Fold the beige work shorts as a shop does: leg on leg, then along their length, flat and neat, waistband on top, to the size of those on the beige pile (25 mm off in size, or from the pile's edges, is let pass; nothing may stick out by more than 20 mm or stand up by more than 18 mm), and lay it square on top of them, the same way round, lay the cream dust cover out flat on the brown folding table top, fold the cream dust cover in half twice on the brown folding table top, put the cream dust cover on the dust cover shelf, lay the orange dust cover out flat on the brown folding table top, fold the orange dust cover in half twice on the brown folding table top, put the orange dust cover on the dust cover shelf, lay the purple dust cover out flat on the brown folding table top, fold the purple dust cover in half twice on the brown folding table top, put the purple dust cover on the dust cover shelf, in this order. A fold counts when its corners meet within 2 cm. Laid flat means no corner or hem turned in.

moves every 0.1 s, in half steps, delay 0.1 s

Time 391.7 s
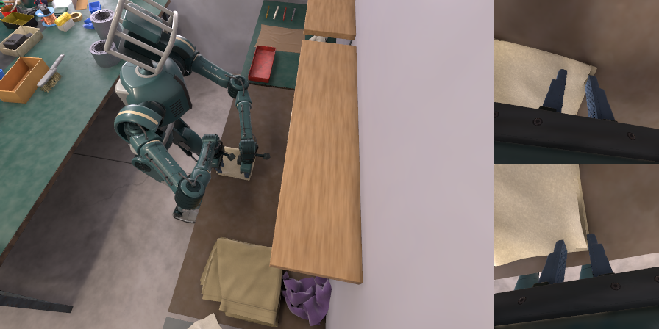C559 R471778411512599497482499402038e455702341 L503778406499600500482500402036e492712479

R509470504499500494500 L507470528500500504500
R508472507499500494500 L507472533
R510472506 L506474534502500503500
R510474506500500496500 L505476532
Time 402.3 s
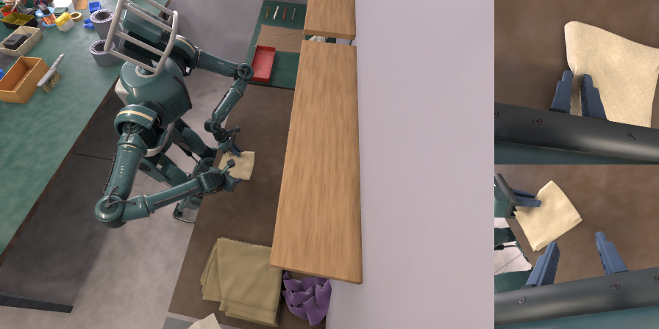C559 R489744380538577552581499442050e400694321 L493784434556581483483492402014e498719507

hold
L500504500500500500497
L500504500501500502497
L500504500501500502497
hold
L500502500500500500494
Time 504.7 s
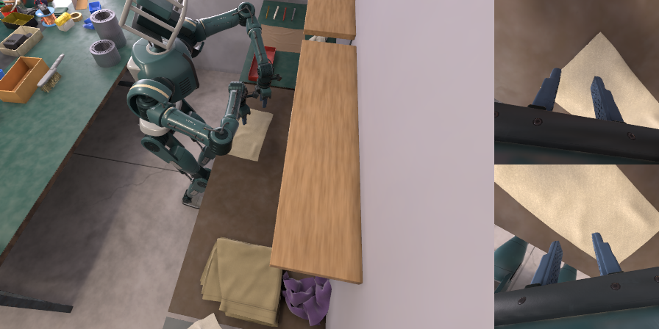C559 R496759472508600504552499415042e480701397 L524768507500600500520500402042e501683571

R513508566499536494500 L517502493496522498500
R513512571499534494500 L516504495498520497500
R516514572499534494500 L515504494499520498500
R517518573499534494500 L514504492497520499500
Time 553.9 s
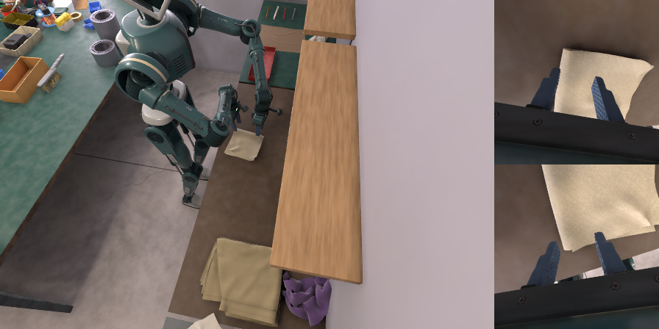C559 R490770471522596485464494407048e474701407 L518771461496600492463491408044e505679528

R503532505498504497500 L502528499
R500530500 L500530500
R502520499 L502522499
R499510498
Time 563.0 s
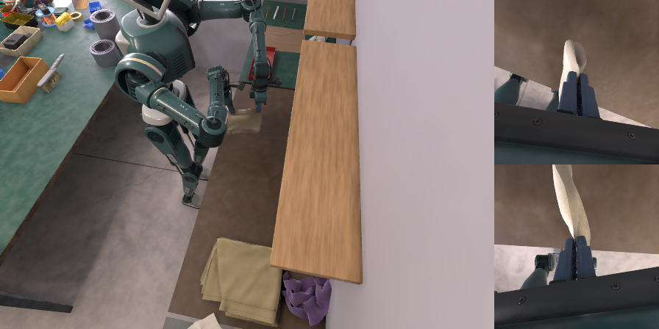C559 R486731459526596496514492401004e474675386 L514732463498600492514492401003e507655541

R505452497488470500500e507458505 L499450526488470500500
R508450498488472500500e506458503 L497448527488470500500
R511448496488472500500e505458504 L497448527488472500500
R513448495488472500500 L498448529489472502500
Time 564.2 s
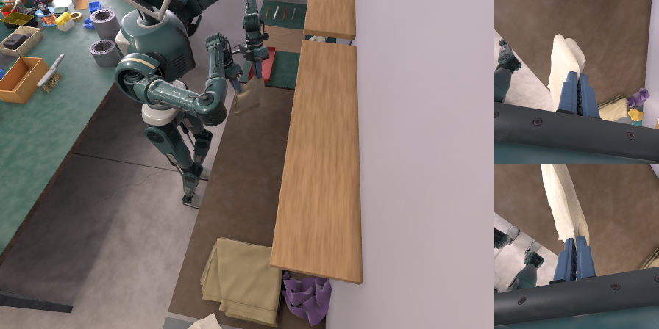C559 R495696458537592490567466435004e474649388 L515696480518594470568466435003e496638572

R533440502490474487500 L512440521490474487500
R536440502489474485500 L512440521490474487500
R537442504488472486500 L512442521490474487500e474472522
R540442505489472488500 L511442519490474487500
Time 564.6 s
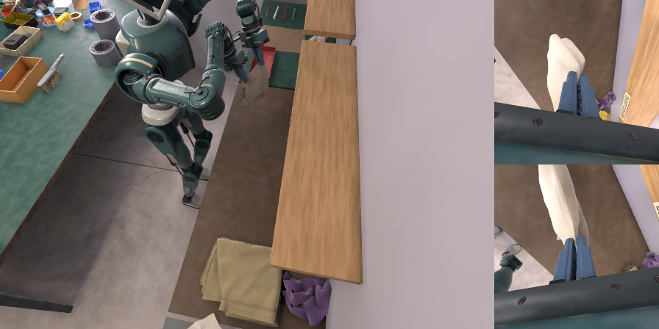C559 R502683459548587492575454452004e472643388 L518683484533588467575454453003e490632578

R541444504490474487500 L512444516490472487500
R542448501490474487500 L512448514489474488500
R542448501489478485500 L515448510490478487500
R544446500491482484500 L517446506492482486500
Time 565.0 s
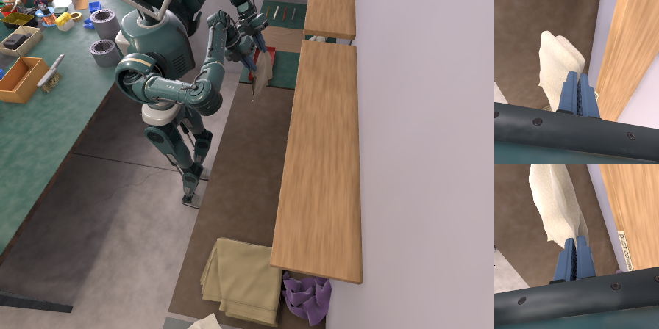C559 R511671459557582496578444471004e471639388 L520671488548582468578444472003e486628580

R548442500494486482500 L525442504493486483500e486476499
R551438496496492481500 L536438502494490482500
R554438497495494480500 L547438501495492480500
R556442497493492481500e494480506 L553442499495494480500
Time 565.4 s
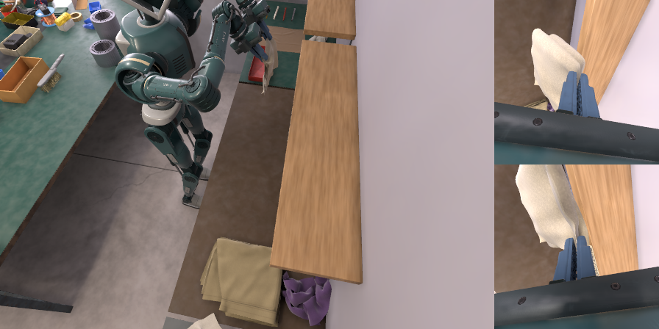C559 R522658459568574498572433481004e470636389 L527658489561574470572433482003e484624579

R563452498495492480500e496486505 L563450498495494480500
R569462495495492480500 L570460497495492480500
R574478492495494484500 L572478493497494483500
R577490490497498488500 L575492489497496488500e517504481
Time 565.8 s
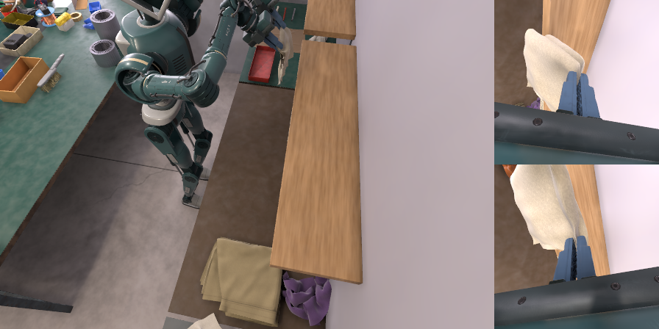C559 R536648459578563500563423488004e470634390 L540648488572563471563423488003e486623576

R578498487498500489500 L578498487497498490500e517506478
R577502485499500491500 L577498485498500492500e520510475
R576502484499500494500 L576500484499500494500e522512471
R574502485500500496500 L576500484499500494500e523512468
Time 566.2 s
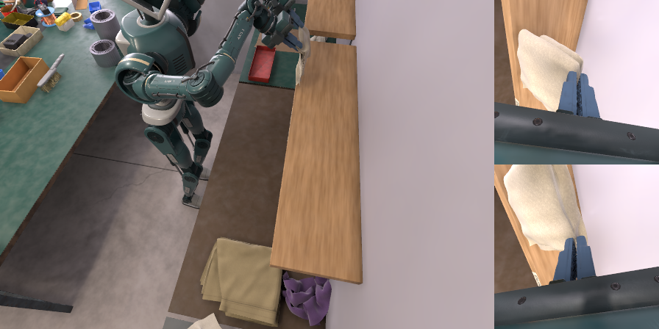C559 R553648456581558499558419489004e473637394 L557648486576558471558419489003e490625570

R573502483500500496500 L576500484e523514464
R575504482499500494500 L576500484499500494500e522514462
R575502482499500494500 L576500484499500494500e521514460
R574502485499500494500 L576502484499500494500e522516457
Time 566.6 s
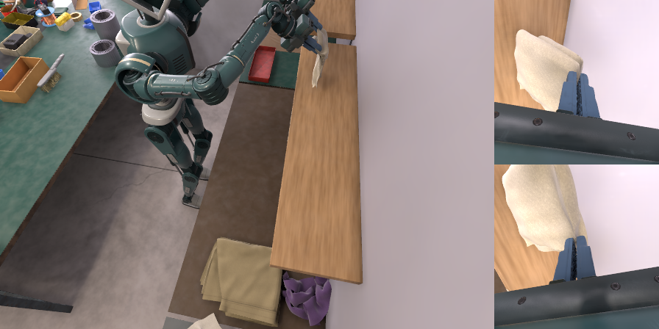C559 R569648453584555499555417490004e477639399 L574648482578555471555417490003e495628562

R575504486500500496500 L576504484497500495500e521520453
R577506485500500496500 L576506484498500497500e521522449
R577508485500500496500 L576508484500500496500e520524442
R573512486500500496500 L573512486e517526442
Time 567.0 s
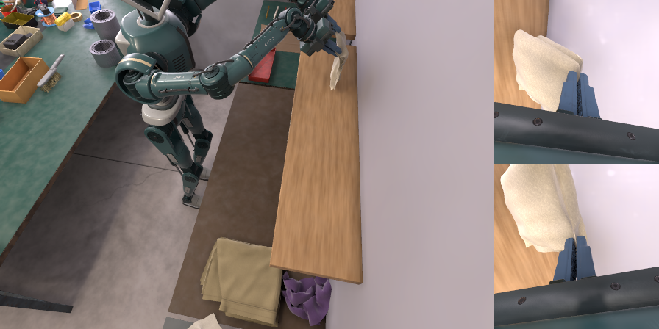C559 R586649450585552499552415491004e482642410 L591648479580553471552415490003e500633550

R565516488 L564516486498500497500
R557516490501500497500 L556514489498500497500
R543516494500500496500 L542514492
R529514497 L529510495498500497500
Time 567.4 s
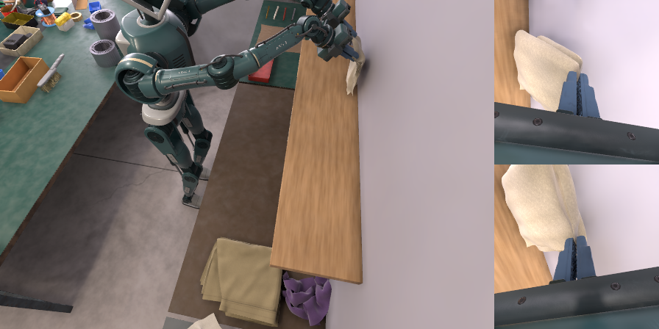C559 R600652447586551499550414491004e484645424 L605652477581551471551414491003e503639539

R513508499 L514506496
hold
R500500500
hold
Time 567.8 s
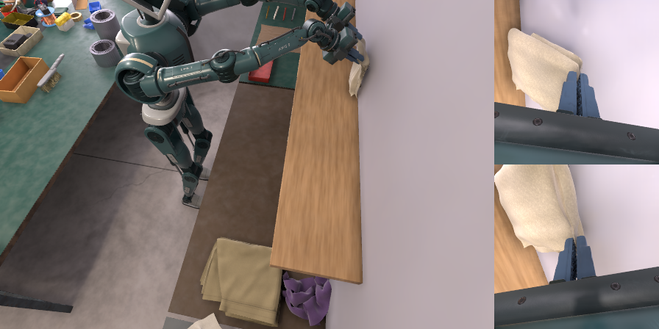C559 R602653447587550499549413491004e485645429 L607653476582550470549413491003e503640537

R500500500
hold
hold
hold
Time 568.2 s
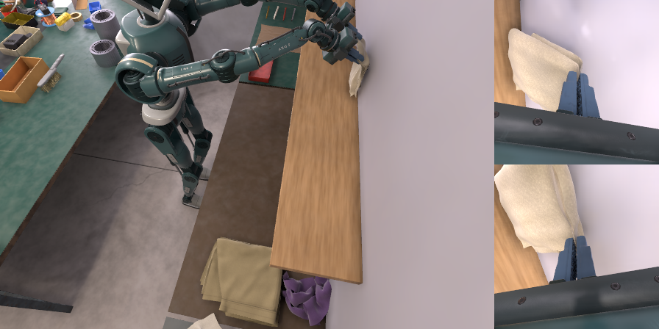C559 R602653447587550499549414491004e485645429 L607653476582550470549414491003e503640537

hold
hold
hold
hold
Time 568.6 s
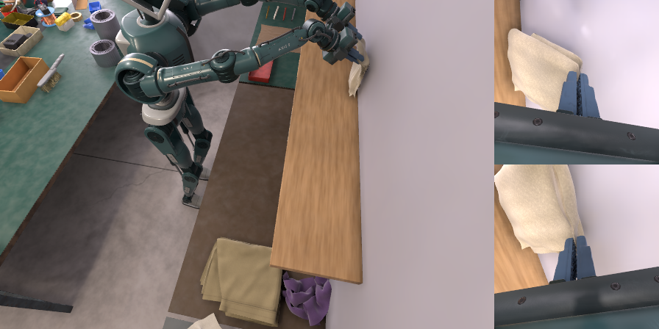C559 R602653447587550499549414491004e485645428 L607653476582550470549414491003e503640537

hold
hold
hold
hold
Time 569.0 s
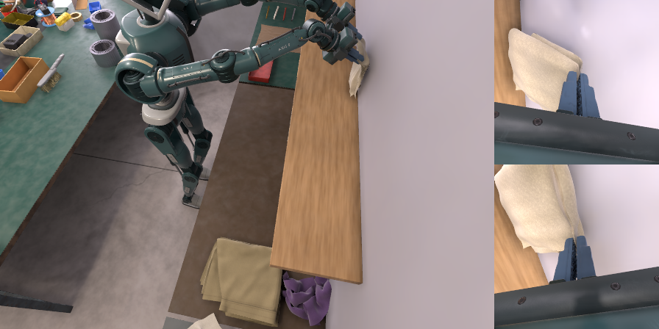C559 R602653447587550499549414491004e485645428 L607653476582550470549414491003e503640537

hold
hold
hold
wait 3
R492502502501500502500 L492502502502500503500
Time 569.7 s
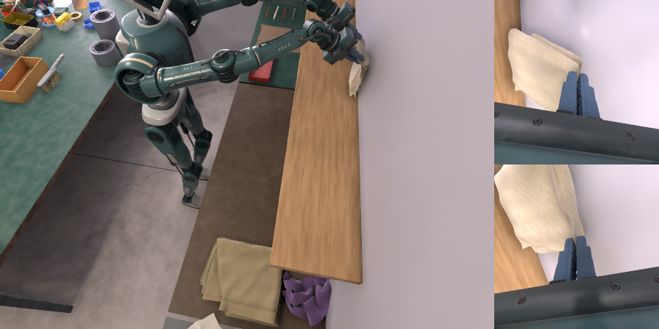C559 R602653447587550499549414491004e485645428 L607653476582550470549414491003e503640537

R482506506503500505500 L482506506502500508500
R472512507503500510500 L472512507502500511500
R464516509503500512500 L463520508503500512500
R460522511502500515500 L461526509504500514500
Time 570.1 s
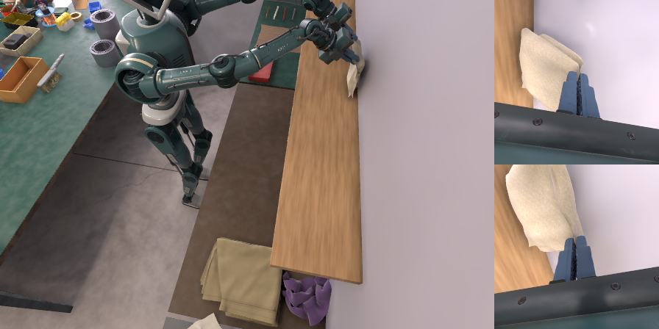C559 R597655448584555499555417489004e484646420 L601656477578556471556418490003e503639542

R462526510502500515500 L463528508503500517500
R465530507505500516500 L465532507503500517500e496494521
R466534506505500516500 L467534507504500514500
R467534507502500515500 L467534507504500514500
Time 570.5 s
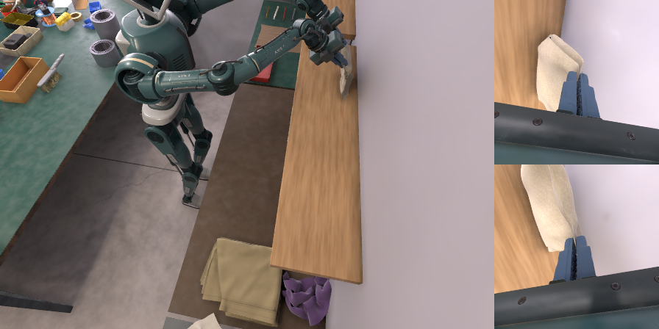C559 R589662450577564501564424487004e484647414 L594662479571565473565425488003e502638547

R469534506502500515500 L469534506503500517500
R469536506505500516500e497502483 L468536505503500517500
R471538505505500516500 L468536505503500517500
R471538505502500515500 L469538506502500515500
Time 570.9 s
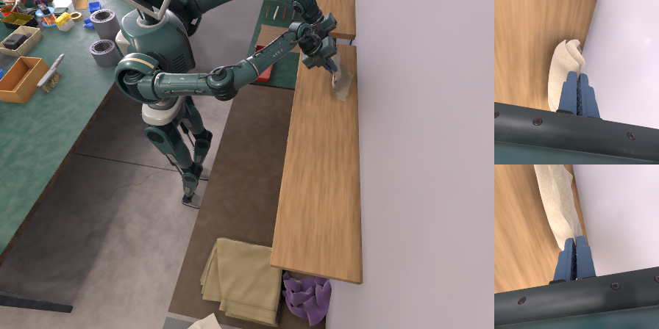C559 R582670451569572502572432486004e483648410 L587670480563574474573433487003e502639550

R472538507502500515500 L472538507504502514500
R472538507503500517500 L472538507505500516500
R472536504503500517500 L471538505503500517500
R471538505503498517500 L470538504503500517500
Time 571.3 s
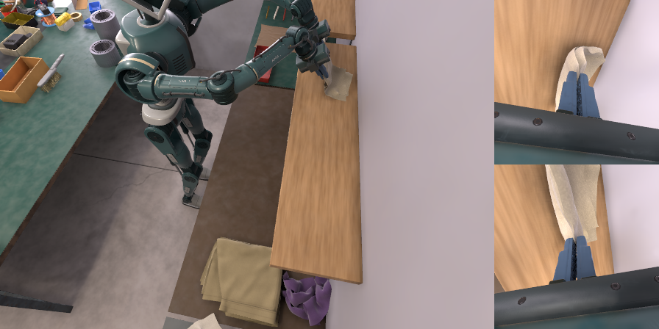C559 R576678452560580503579441485004e483651408 L580678481554581475580442485003e503641553

R469536506506500518500 L469536506503500517500e500502504
R467534507506500518500 L469534506504500519500
R469534506503500517500 L469532506504500519500
R471532505503500517500 L471530505503500517500
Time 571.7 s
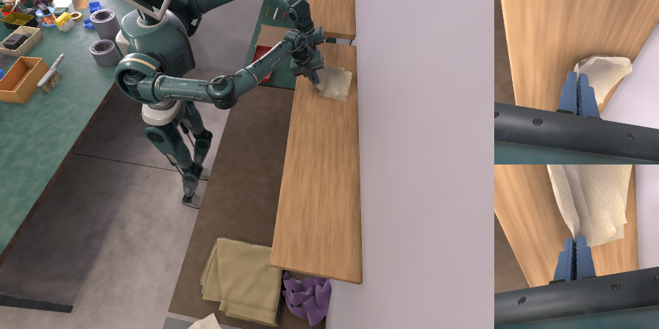C559 R569686454549587506586452483004e483654406 L573686483542588477587454484003e503642554

R475524505503500517500 L473526506502500515500
R481516504504500514500 L480518505504500514500
R486510504502500511500 L488510503503500510500
L494504501501500506500
